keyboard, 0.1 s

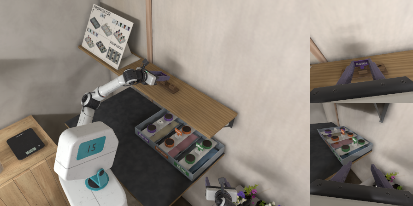R 292 1136 702, 7 57 82, 100 0 -8, 76. L 44 859 1200, 66 43 62, 68 0 -73, 51. Base. Camera 2153, 0 66 75, 100 1 0

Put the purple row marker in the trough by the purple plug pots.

L> r7 x5
